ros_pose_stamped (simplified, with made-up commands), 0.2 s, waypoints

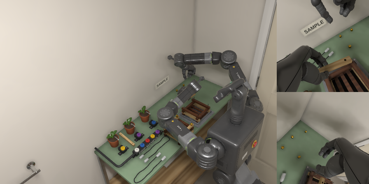R 536 -323 240, -2 2 -100, -5 -100 -2, 26, tips 15 27 125, 24 67 126, 7 68 126, -10 41 66, -21 39 59. L 462 -216 151, -2 -21 -98, -100 4 1, 12, tips 15 -32 124, 24 -58 126, 7 -59 125, -10 -42 56, -22 -42 51. Base. Camera -375 939 1391, 59 -51 -63, -71 -70 -10
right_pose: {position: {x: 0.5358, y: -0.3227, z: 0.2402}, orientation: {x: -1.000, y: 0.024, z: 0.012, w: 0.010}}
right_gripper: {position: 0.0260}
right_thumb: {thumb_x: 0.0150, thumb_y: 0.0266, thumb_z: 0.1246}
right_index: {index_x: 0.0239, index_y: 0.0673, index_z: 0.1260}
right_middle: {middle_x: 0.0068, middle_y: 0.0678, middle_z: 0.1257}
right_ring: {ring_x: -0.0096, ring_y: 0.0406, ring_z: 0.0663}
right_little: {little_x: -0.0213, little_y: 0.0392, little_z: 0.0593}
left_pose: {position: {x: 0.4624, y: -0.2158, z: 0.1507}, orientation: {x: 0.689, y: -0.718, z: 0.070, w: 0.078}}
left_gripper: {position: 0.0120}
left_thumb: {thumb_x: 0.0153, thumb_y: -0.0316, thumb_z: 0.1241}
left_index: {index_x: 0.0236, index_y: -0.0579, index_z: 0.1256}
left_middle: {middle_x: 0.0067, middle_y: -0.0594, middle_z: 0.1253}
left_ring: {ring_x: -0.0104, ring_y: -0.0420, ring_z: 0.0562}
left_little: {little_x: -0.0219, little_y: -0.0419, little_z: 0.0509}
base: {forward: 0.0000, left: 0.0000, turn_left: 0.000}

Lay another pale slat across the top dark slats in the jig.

right_pose: {position: {x: 0.5356, y: -0.3228, z: 0.2404}, orientation: {x: -1.000, y: 0.024, z: 0.012, w: 0.011}}
right_gripper: {position: 0.0261}
right_thumb: {thumb_x: 0.0151, thumb_y: 0.0264, thumb_z: 0.1247}
right_index: {index_x: 0.0238, index_y: 0.0674, index_z: 0.1260}
right_ring: {ring_x: -0.0096, ring_y: 0.0407, ring_z: 0.0664}
right_little: {little_x: -0.0211, little_y: 0.0392, little_z: 0.0587}
left_pose: {position: {x: 0.4660, y: -0.2447, z: 0.1276}, orientation: {x: 0.716, y: -0.690, z: 0.076, w: 0.077}}
left_gripper: {position: 0.0000}
left_thumb: {thumb_x: 0.0173, thumb_y: -0.0396, thumb_z: 0.1221}
left_index: {index_x: 0.0227, index_y: -0.0500, index_z: 0.1231}
left_middle: {middle_x: 0.0062, middle_y: -0.0554, middle_z: 0.1234}
left_ring: {ring_x: -0.0104, ring_y: -0.0430, ring_z: 0.0552}
left_little: {little_x: -0.0214, little_y: -0.0416, little_z: 0.0513}
base: {forward: -0.0010, left: -0.0005, turn_left: 0.000}
